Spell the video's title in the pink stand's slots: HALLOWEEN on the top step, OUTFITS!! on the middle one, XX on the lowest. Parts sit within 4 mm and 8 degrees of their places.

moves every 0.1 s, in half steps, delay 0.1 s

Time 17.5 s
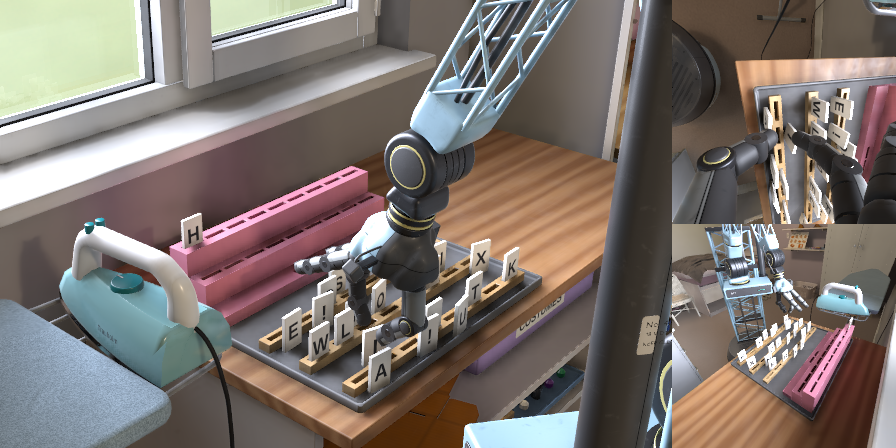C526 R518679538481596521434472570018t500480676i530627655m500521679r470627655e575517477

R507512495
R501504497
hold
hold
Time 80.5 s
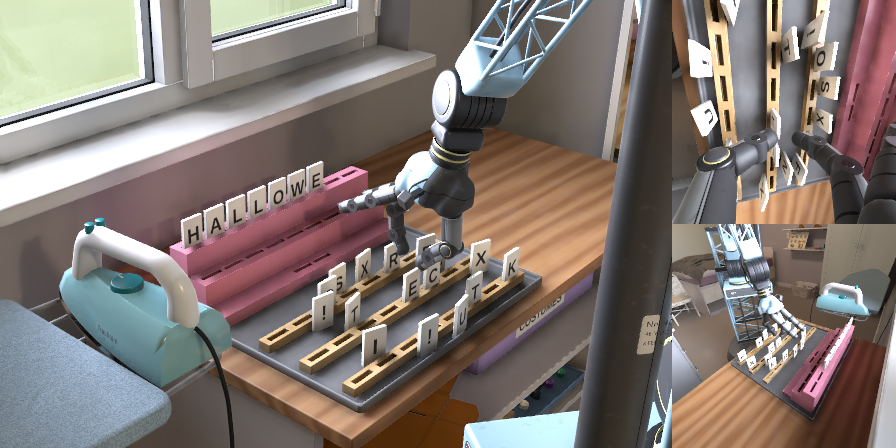C526 R535680594479596519427472563018t500479676i530627655m500521678r470627655e586530511

hold
R500500500
hold
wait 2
R500510500
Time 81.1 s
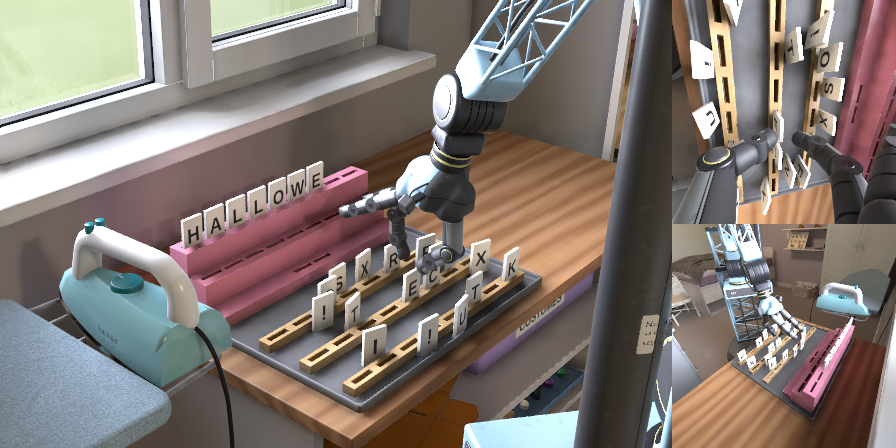C526 R535681593479596518427472563018t500479676i530627655m500521678r470627655e586530511

R500522500
R500530500
R498528501
R498522501
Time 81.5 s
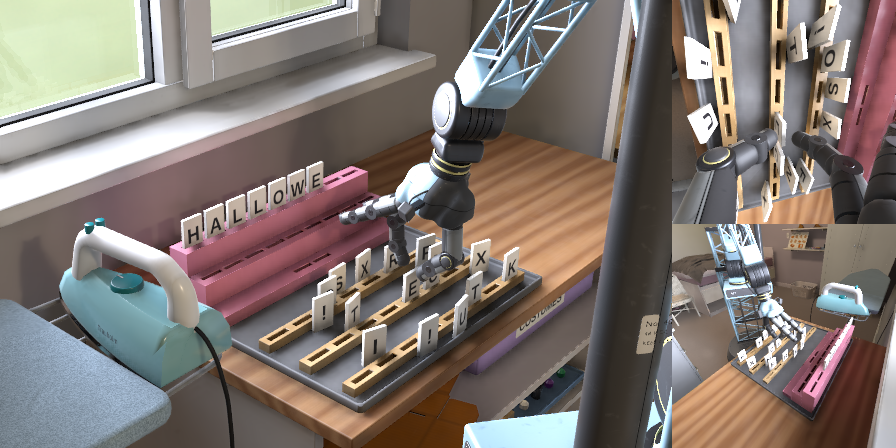C526 R535685593479596518427472563018t500479676i530627655m500521678r470627655e586532514

R500518500
hold
hold
hold
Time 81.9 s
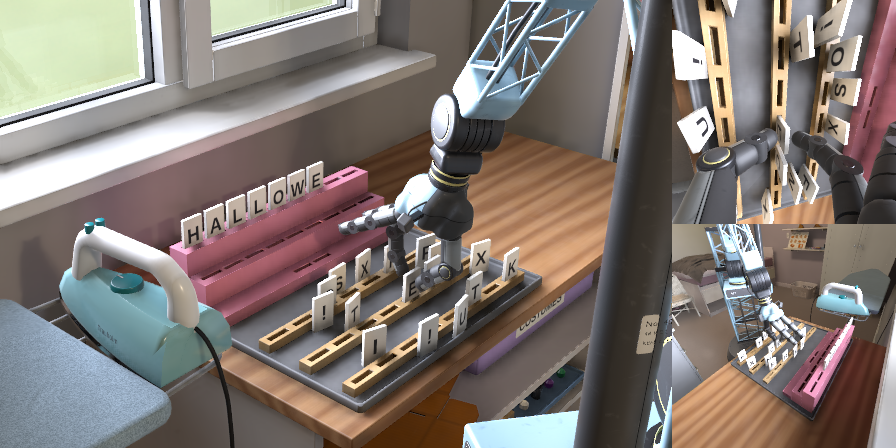C526 R535689593479596518427472563018t500479676i530627655m500521678r470627655e585533516

hold
Rt500510499m500495501
Rt500512498m500493500
Rm500492499
Rm500491498
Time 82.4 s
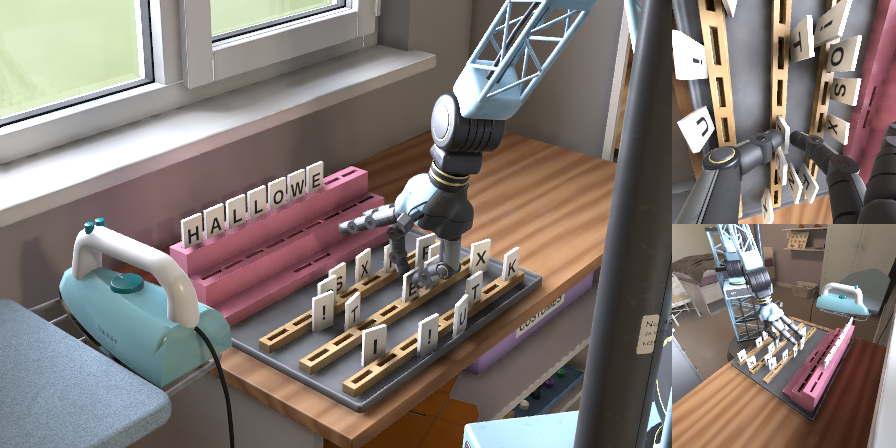C526 R535689593479596518427472563005t500487675i530627655m500516678r470627655e585533516

Rt500506499m500491498
Rt500508498
Rt500511497m500492497
Rt500512496
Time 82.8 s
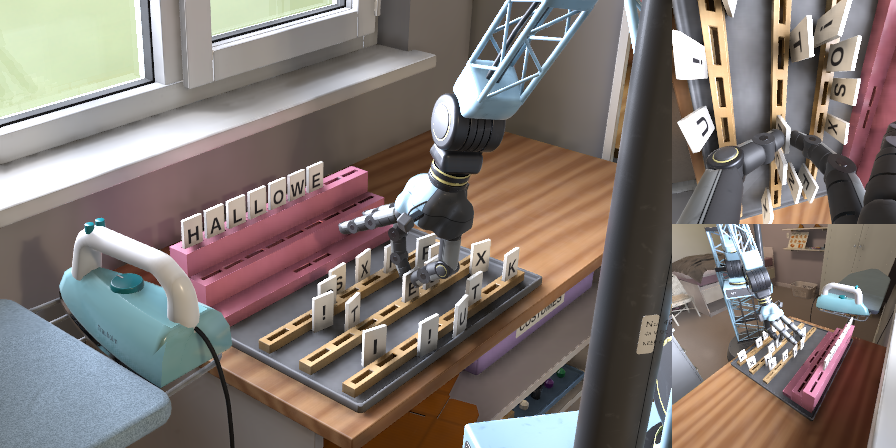C526 R535688593479596518427472563002t500489675i530627655m500515679r470627655e585533516

Rt500512495
hold
hold
R500484500499500498500
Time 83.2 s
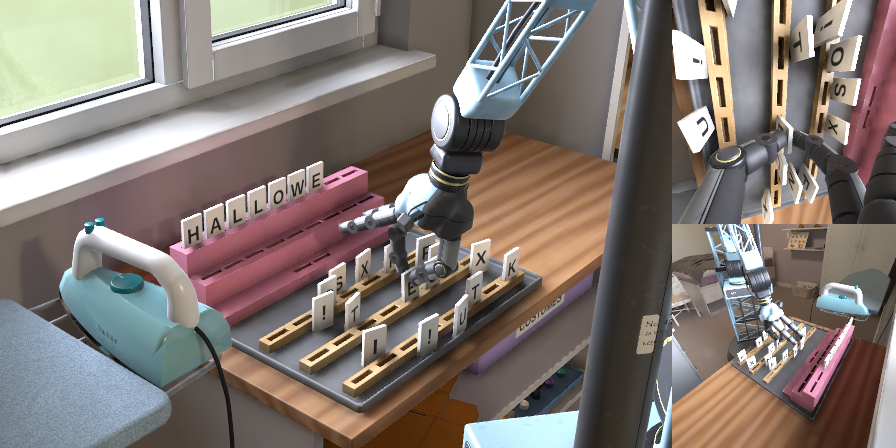C526 R535688593479596518427472563002t500492675i530627655m500517680r470627655e585533516

R497466503
R490446522500500500500
R484440546501500502500
R474442572502500506500
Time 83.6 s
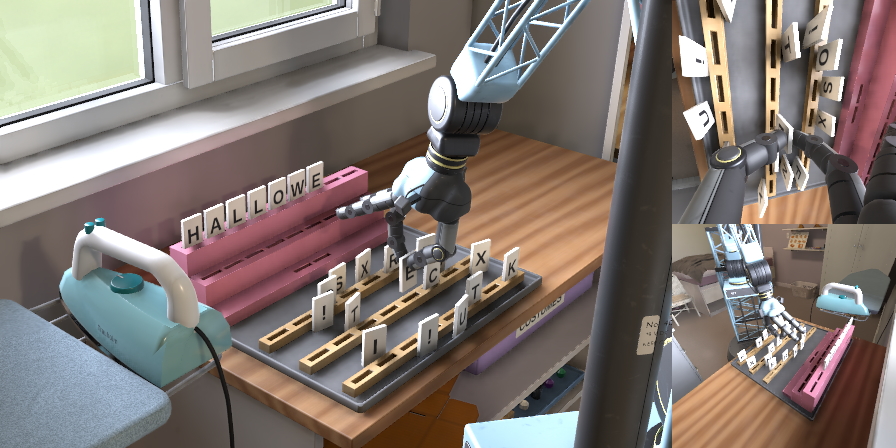C526 R533681596479596518427473563002t500492675i530627655m500517680r470627655e585531513

R465448588504500509500
R462456596505500513500
R462462600506500515500
R462464600507500517500e510534546
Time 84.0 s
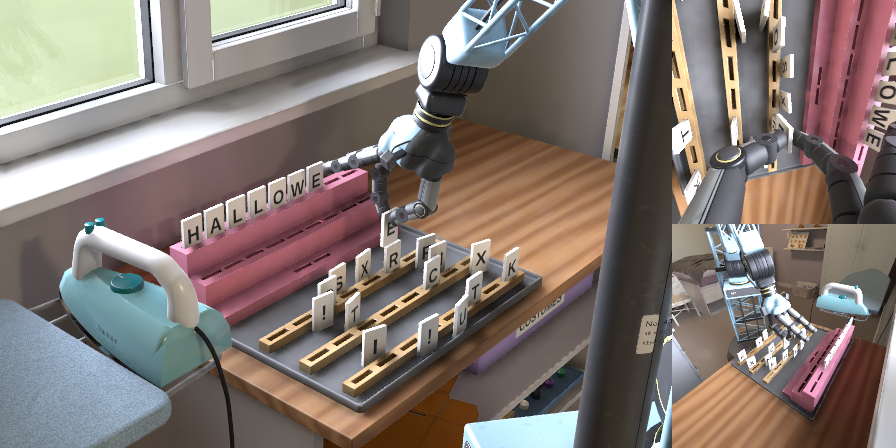C526 R526670614473594520429466562002t500492675i530627655m500517680r470627655e586534517

R457468600508500518500
R457472600509500516500
R458474602508500514500
R455480599507500512500
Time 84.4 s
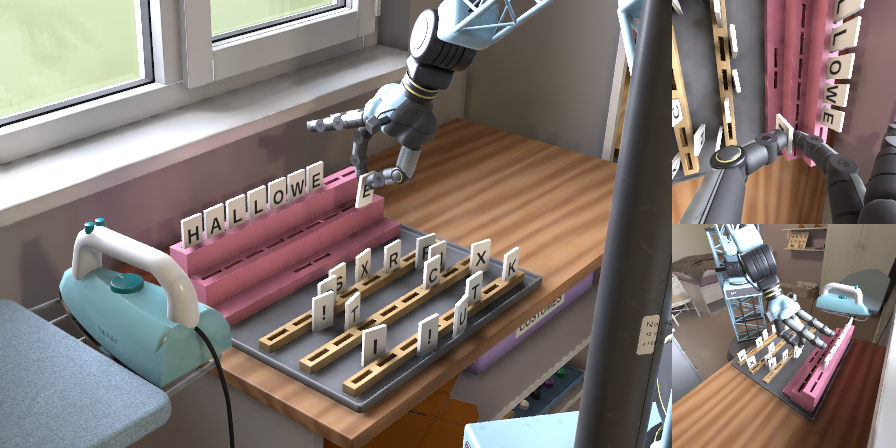C526 R518664635464590524433457560002t500492675i530627655m500517680r470627655e587542527

R457486594504500509500
R459494578
R463502563503500503500
R475510539
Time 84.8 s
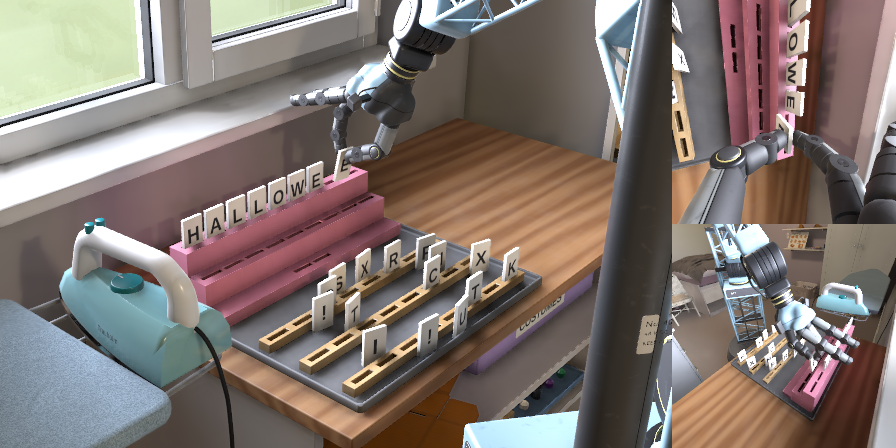C526 R509661653459588525435453559002t500492675i530627655m500517680r470627655e584554539

R485512521
hold
hold
R502500499
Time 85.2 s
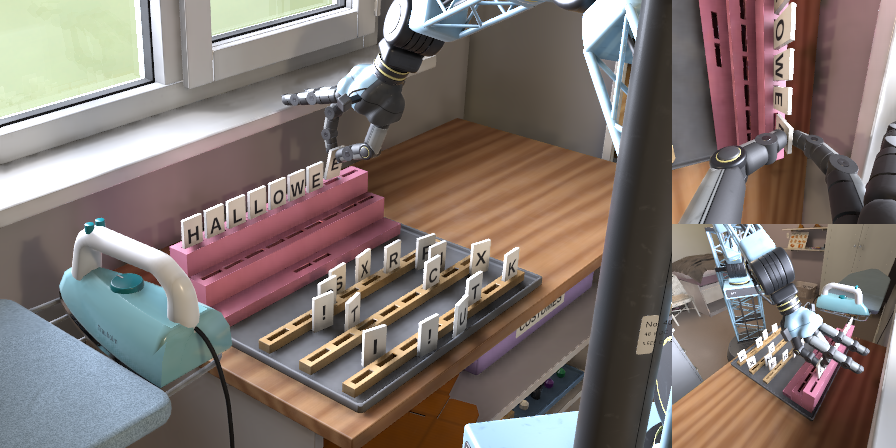C526 R506663657459587526435452559002t500493675i530627655m500517680r470627655e581559542

hold
hold
hold
R500500500
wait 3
R502502499
R502506499
R503510501
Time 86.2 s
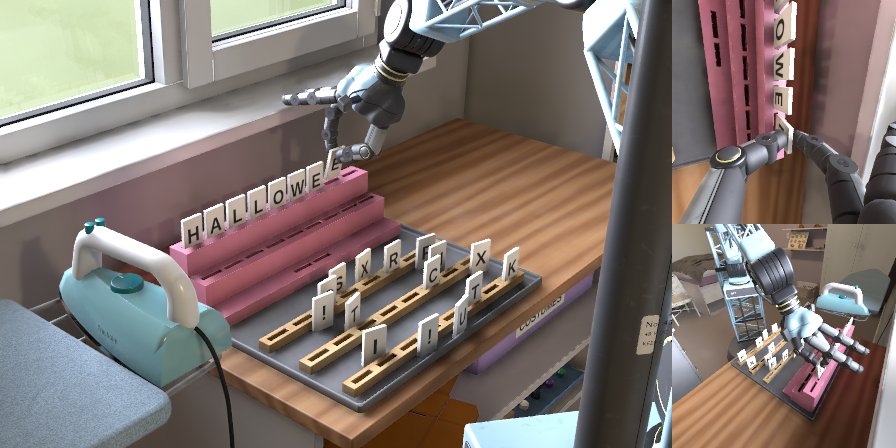C526 R506663657459587527435451558002t500493675i530627655m500517680r470627655e581559542

R501510502
R502508504499500498500
R499506503498500494500
R494508502498502490500
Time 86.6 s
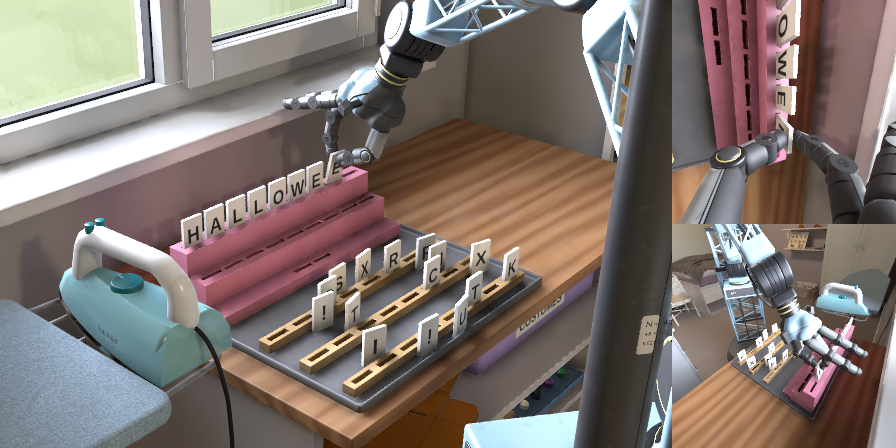C526 R506665657459587527435452559002t500493675i530627655m500517680r470627655e581560543

R490508502496502486500
R487506501498500484500
R487506501497500482500
R492504501496500486500
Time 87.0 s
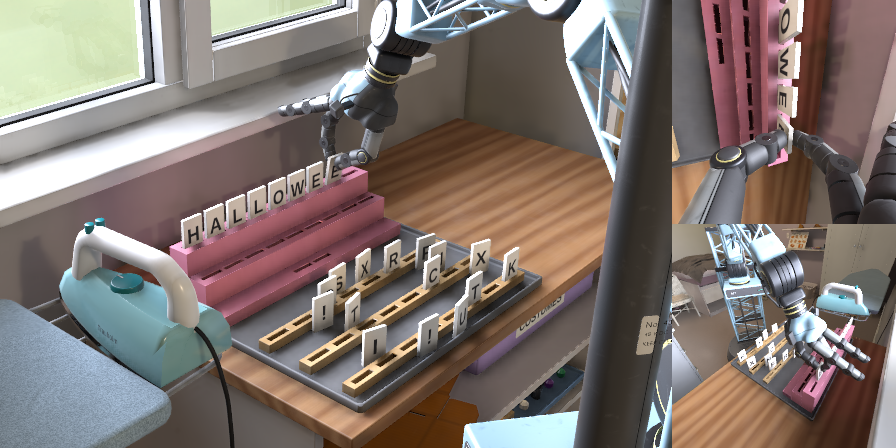C526 R505667658467591525432459560002t500493675i530627655m500517680r470627655e574562543

R496502502499500492500
hold
hold
R500500500t500494500m500500499
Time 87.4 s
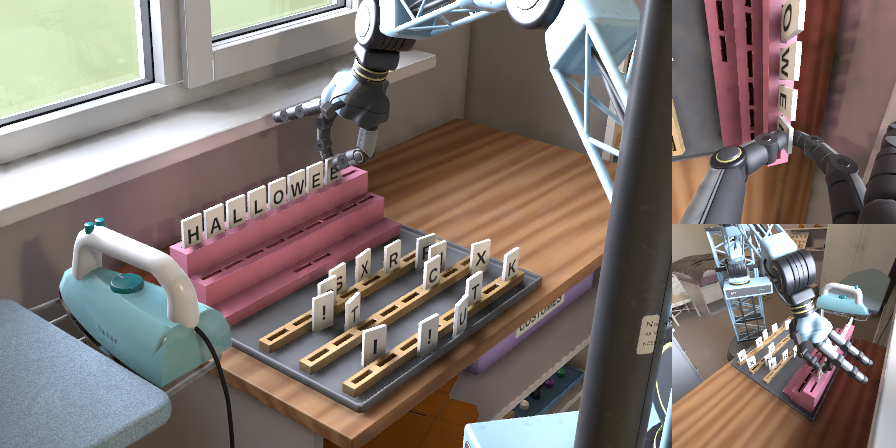C526 R504667658473593524429464560002t500493675i530627655m500518680r470627655e569564543

Rt500491499m500504500
Rt500493498m500505500
Rt500490499
Rt500494501m500501499
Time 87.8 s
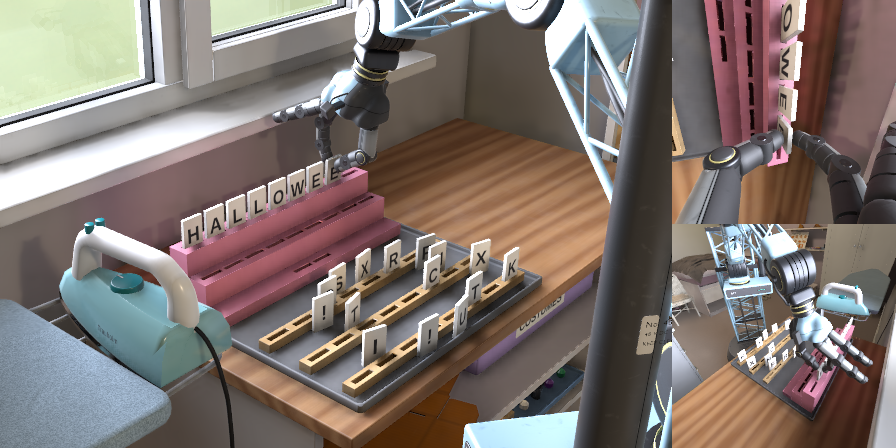C526 R504667658473593524429464560011t500486674i530627655m500521679r470627655e569564543

Rt500496502m500499499
Rt500498502
hold
Rt500499501
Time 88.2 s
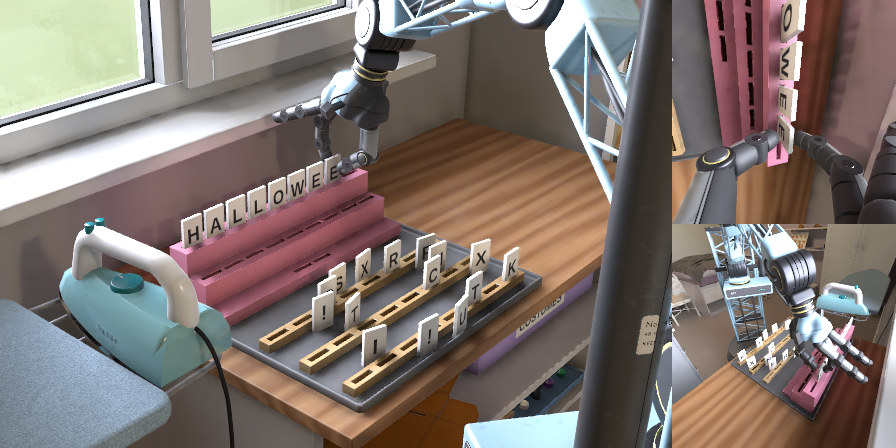C526 R504667658473593524429464560019t500480675i530627655m500521679r470627655e569564543

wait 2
R500484500
R503468497
R522462480500502500500
R546474459
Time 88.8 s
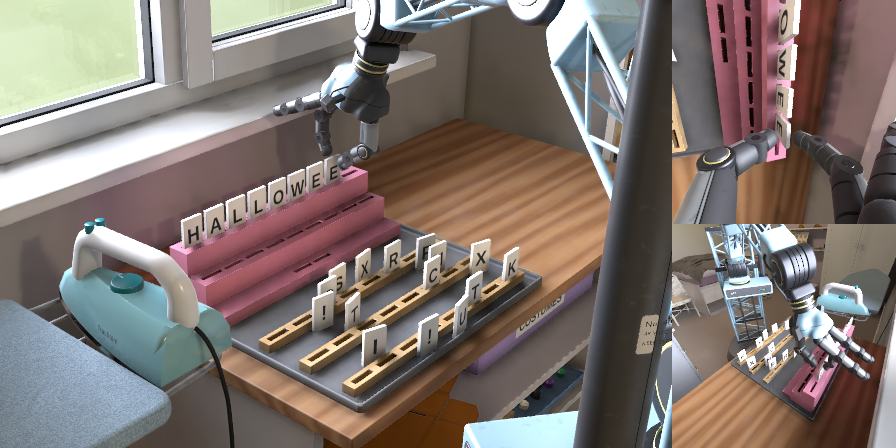C526 R504663657473593524429464560019t500479676i530627655m500521679r470627655e569563542

R569496441501504502500
R578516428502506506500
R583530424504508505500
R581534425504510505500
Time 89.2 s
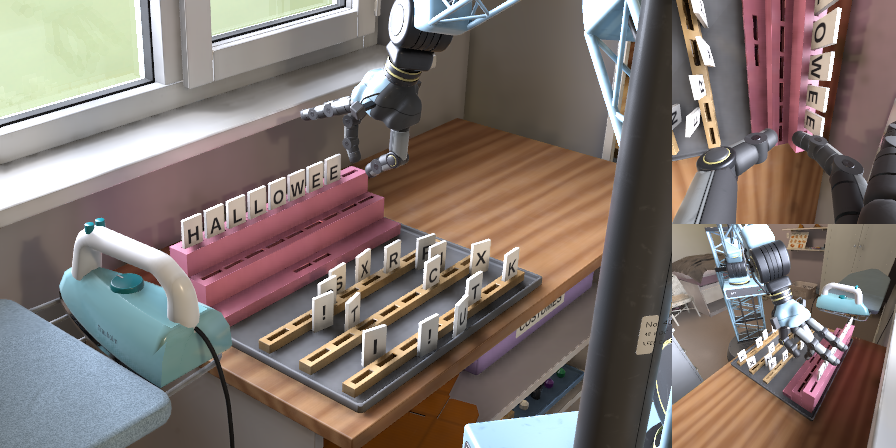C526 R518664645472592526432461562019t500479676i530627655m500521679r470627655e578550534

R579538426503510503500
R579542426502510504500
R577542429502508504500
R572542433502506504500
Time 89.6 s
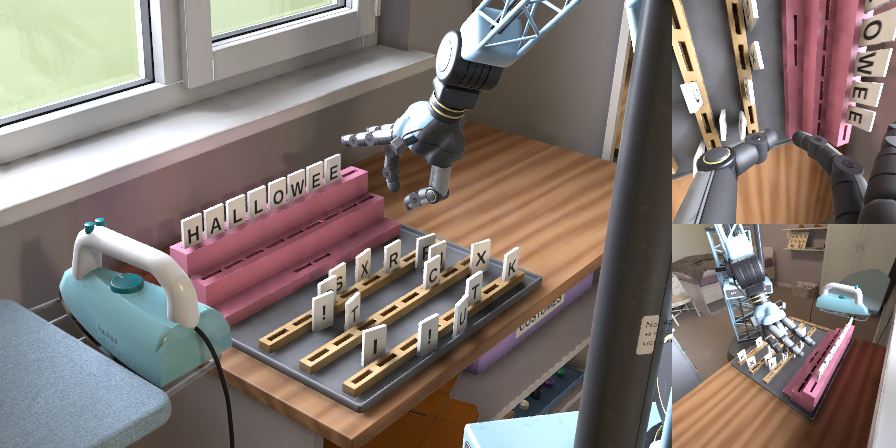C526 R535672630471590532438457566019t500479676i530627655m500521679r470627655e589540525

R559540445
R547536457
R530530472
R515522485
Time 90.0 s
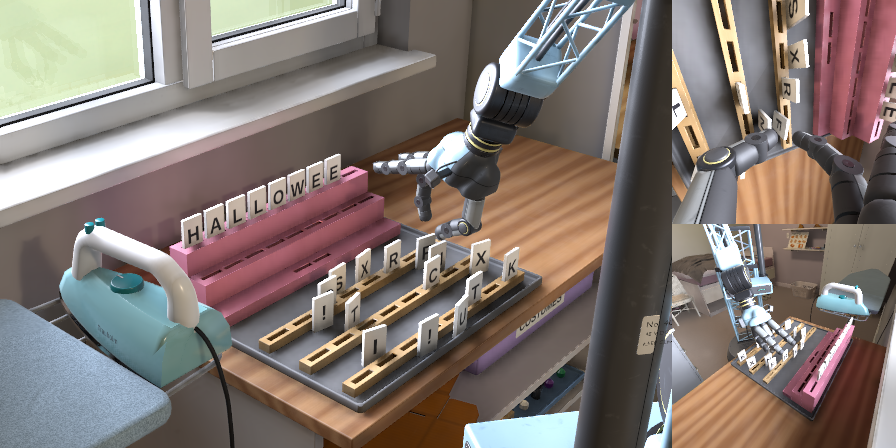C526 R546680619470590533440456566019t500479676i530627655m500521679r470627655e599536521

hold
R502504499
hold
hold
hold
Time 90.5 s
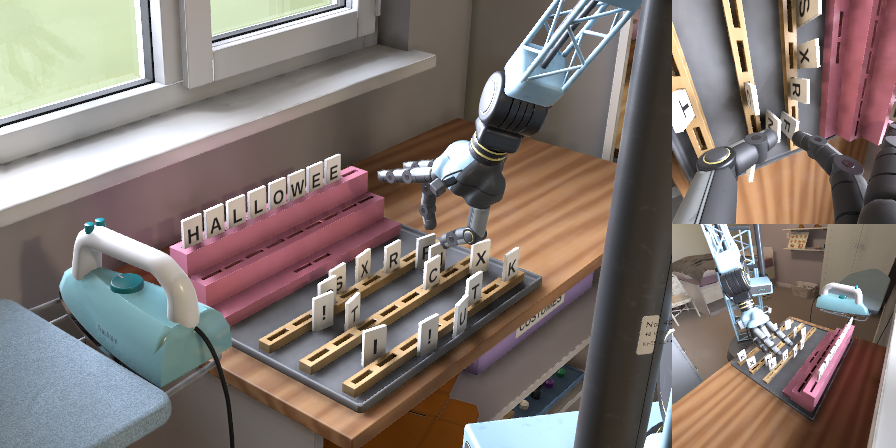C526 R548682618471590533440456567019t500479676i530627655m500521679r470627655e601537522

R500510500
R502522499
R503532501
R503530503
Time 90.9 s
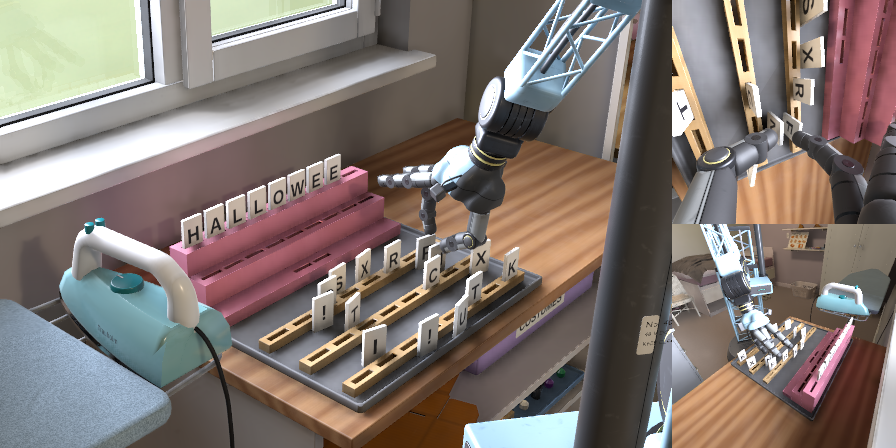C526 R548685618471590532440456567019t500479676i530627655m500521679r470627655e601538523

R503524501
R502518499500502500500
hold
hold
